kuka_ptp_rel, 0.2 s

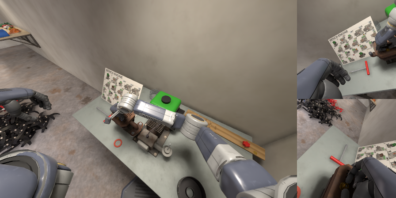R joints -13 60 -66 75 40 -68 22, 433 218 187, 0 -1 -100, 55 84 0, 5, tips 18 32 106, 18 60 107, 7 43 69, -10 40 62, -21 39 56. L joints 97 69 -32 110 91 -114 -6, 297 434 413, 0 -1 -100, -99 17 0, 35, tips 15 -22 124, 21 -72 126, 4 -72 125, -13 -73 121, -28 -74 110. Torso joints 601. Base. Head 5 47. Camera 113 8 722, 68 5 -73, 8 -100 0

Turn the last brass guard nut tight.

R: PTP_REL {A1 0.42, A2 1.94, A3 1.87, A4 -6.73, A5 17.43, A6 2.47, A7 -29.17}
R: GRIP(0.0)
R: SET_thumb({thumb_x 0.1, thumb_y 5.7, thumb_z -0.3})
R: SET_index({index_x -0.1, index_y -4.9, index_z 0.0})
R: SET_middle({middle_x 0.0, middle_y 0.0, middle_z 4.7})
R: SET_ring({ring_x 0.1, ring_y 0.0, ring_z 4.9})
R: SET_little({little_x -0.4, little_y 0.0, little_z 3.9})
L: PTP_REL {A1 0.04, A2 -0.03, A3 0.01, A4 -0.05, A5 -0.01, A6 -0.01, A7 -0.09}
